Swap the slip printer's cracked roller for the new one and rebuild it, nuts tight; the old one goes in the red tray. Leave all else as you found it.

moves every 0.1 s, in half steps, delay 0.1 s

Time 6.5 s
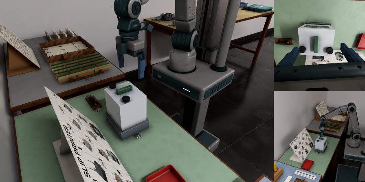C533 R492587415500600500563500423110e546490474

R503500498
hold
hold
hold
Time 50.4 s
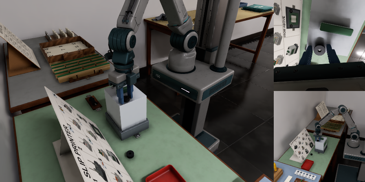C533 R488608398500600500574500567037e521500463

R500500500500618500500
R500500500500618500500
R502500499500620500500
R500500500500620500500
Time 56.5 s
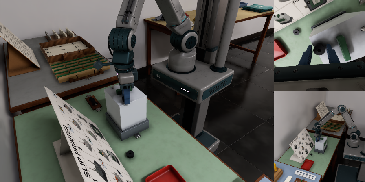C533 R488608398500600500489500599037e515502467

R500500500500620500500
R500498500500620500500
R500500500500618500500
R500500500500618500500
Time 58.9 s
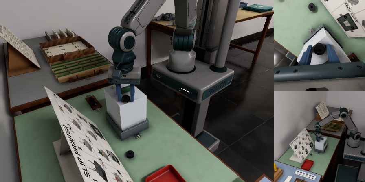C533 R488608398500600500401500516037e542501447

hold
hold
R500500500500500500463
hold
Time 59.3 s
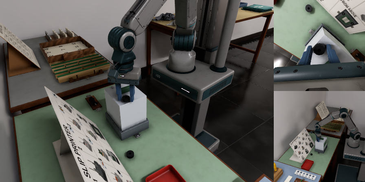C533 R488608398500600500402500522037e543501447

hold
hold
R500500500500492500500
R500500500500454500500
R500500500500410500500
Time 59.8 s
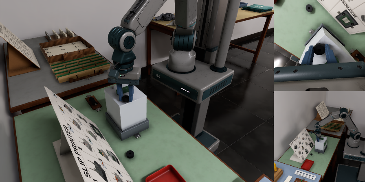C533 R488608398500600500402500518028e543501447

R500500500501386502500
R500500500501380502500
R500500500500380500500
R500500500500380500500
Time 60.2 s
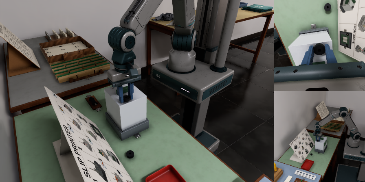C533 R488608398500600500418500443028e539500450

R500500500500380500500
R500500500500380500500
R500500500500380500500
R500500500500380500500
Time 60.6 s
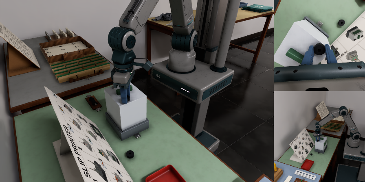C533 R488608398500600500487500401028e534499454

R500500500500380500500
R500500500500380500500
R500500500500380500500
R500500500500382500500
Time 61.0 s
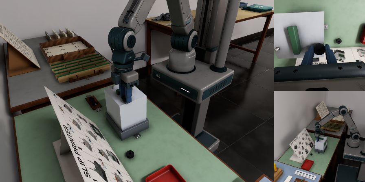C533 R488608398500600500566500424028e530499457

R500500500500382500500
R500500500500380500500
R500500500500380500500
R500500500500380500500
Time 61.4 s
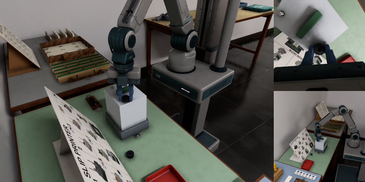C533 R488608398500600500600500498028e526499460

R500500500500380500500
R500500500500380500500
R498500501500380500500
R498500501500380500500
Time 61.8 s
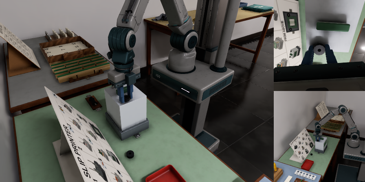C533 R488607398501600500569499573028e521500463

R498500501500380500500
R500500500500380500500
R500500500500380500500
R500500500500388500510
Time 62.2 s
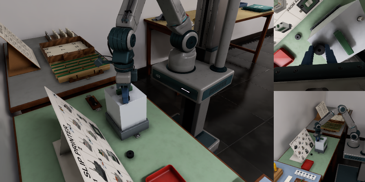C533 R488607398500600500491500600028e516501467

R500500500500428500508
R500500500500470500500
hold
R500502500500508500500
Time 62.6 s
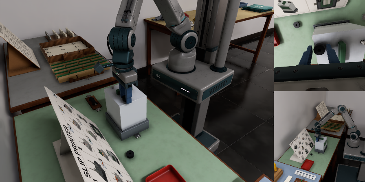C533 R488607398500600500450500587036e512503469

R498500501500548500500
R500500500500590500500
R502498499498614501500
R500500500498620501500
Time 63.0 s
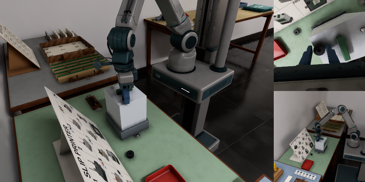C533 R488608398500600500489500599036e514502468

R501500502500620500500
R500500500500620500500
R500498500500620500500
R500498500500620500500
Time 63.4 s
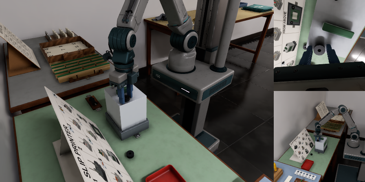C533 R488608398500600500567500574036e520500464

R500500500500620500500
R500500500500618500500
R500500500499618498500
R500498500499620498500
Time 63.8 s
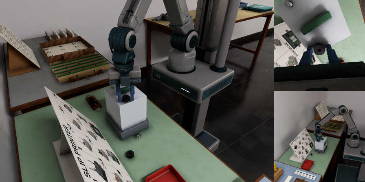C533 R488608398500600500600500501036e525499461

R500500500500620500500
R500500500500620500500
R500500500500620500500
R498500501500620500500
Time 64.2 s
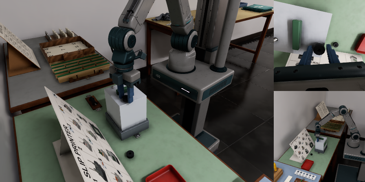C533 R488607398500600500567500426036e529499458

R500500500500620500500
R501500502500620500500
R501500502500618500500
R500500500500618500500
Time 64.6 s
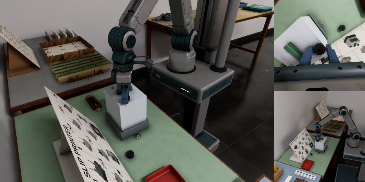C533 R488607398500600500489500401036e534499455

R500500500498620501500
R500500500498620501500
R500500500499620498500
R500500500499620498500
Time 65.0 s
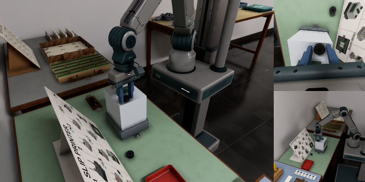C533 R488608398500600500419500441036e538499452

R500500500500620500500
R501498502500612500500
R500500500500572500500
R497500499500530500500
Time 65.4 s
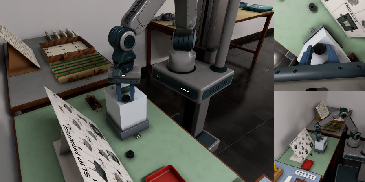C533 R488607398500600500401500517036e542500448

hold
hold
hold
R500500500500498500464
hold
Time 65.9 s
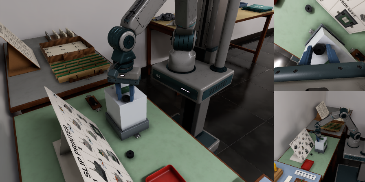C533 R488607398500600500402500522036e543501447

hold
hold
R500500500500476500500
R500500500500432500500
R500500500500396500500
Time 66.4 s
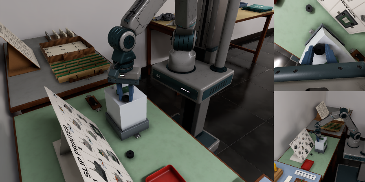C533 R488607398500600500401500517029e542501447

R500500500500382500500
R498500501500380500500
R498500501501380502500
R498500501501380502500
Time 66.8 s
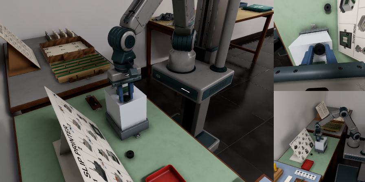C533 R488607398500600500418500443029e538500451

R498500501500380500500
R498500501500380500500
R498500501500380500500
R500500500500380500500
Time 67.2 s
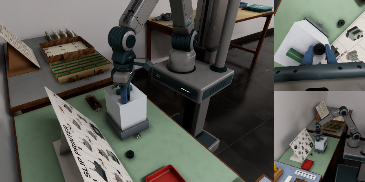C533 R488607398500600500487500401029e534499454

R500500500500380500500
R500500500500380500500
R500500500500380500500
R500500500500380500500
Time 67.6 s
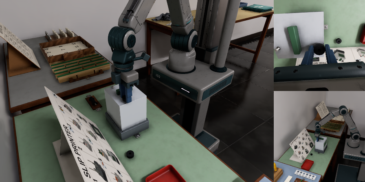C533 R488607398500600500565500424029e530499458

R500500500500380500500
R500500500500380500500
R500500500500380500500
R500500500500380500500
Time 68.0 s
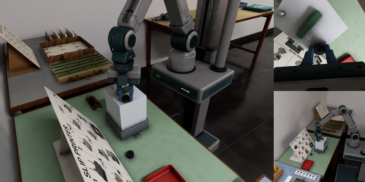C533 R488607398500600500600500498029e526499461

R500500500500380500500
R500500500500380500500
R500500500500380500500
R500502500500382500500
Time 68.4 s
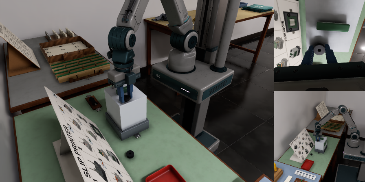C533 R488607398500600500568500573029e521500464

R500502500500382500500
R500502500500380500500
R500502500500380500500
R500502500500406500500
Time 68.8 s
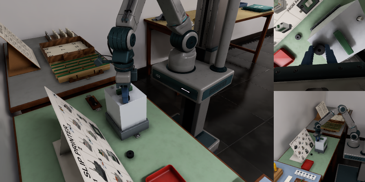C533 R488607398500600500492500600029e516502467

R500502500500450500500
hold
hold
hold
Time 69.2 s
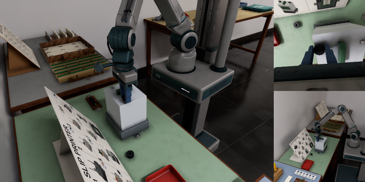C533 R488607398500600500451500587029e513503469

R500502500500500500510
R500502500500500500508
hold
hold
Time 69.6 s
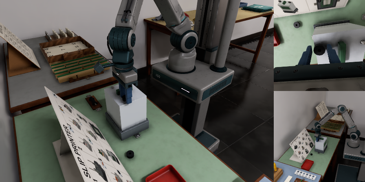C533 R488607398500600500451500587038e512503469

R501500502500526500500
R500500500500570500500
R500498500498604501500
R500498500498618501500
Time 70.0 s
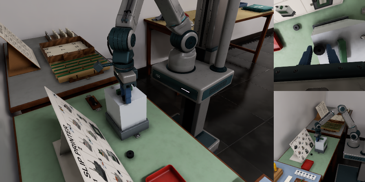C533 R488607398501600500470500595037e514502468

R501498502500620500500
R500500500500620500500
R499500498500620500500
R500500500500620500500
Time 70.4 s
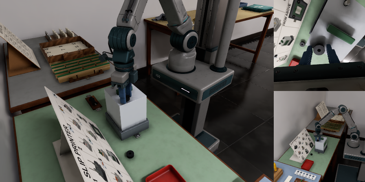C533 R488607398500600500550500587037e520500465

R498500501500620500500
R500498500500618500500
R500498500499618498500
R500498500499620498500
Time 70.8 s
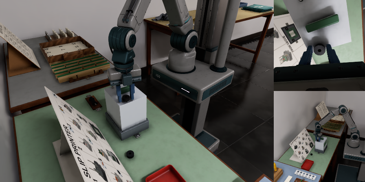C533 R488607398500600500598500521037e525499461

R500500500500620500500
R500500500500620500500
R500500500500620500500
R500500500500620500500
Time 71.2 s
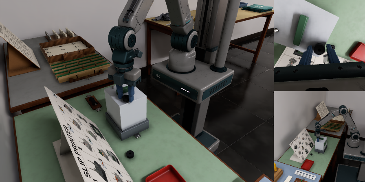C533 R488607398500600500581500441037e529499458

R500500500500618500500
R500500500499618498500
R501500502499620498500
R500500500500620500500
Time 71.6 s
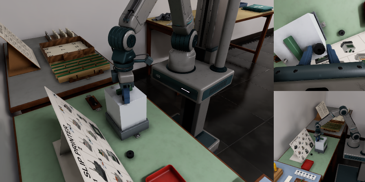C533 R488607398500600500511500401037e533499455

R500500500500594500500
R500500500500550500500
hold
hold
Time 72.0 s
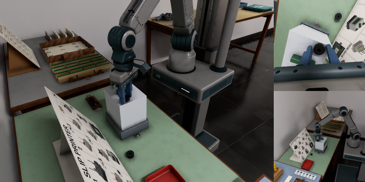C533 R488607398500600500450500414037e536499453

hold
R500500500500500500463
hold
hold
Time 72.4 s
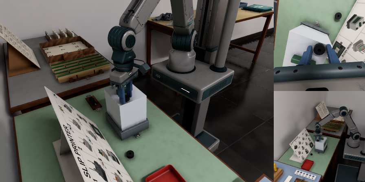C533 R488607398500600500449500414029e536499453

hold
R500500500500474500500
R500500500500430500500
R500500500500396500500
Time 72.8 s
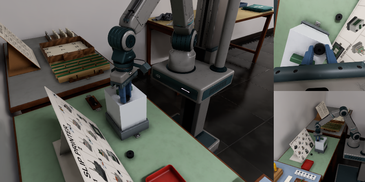C533 R488607398500600500459500409029e536499453

R500500500500382500500
R500500500500380500500
R500500500500380500500
R500500500500380500500
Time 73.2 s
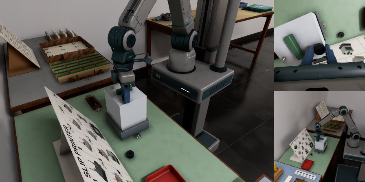C533 R488607398500600500539500408029e532499456

R500500500500380500500
R500500500501380502500
R500500500501380502500
R500500500500380500500
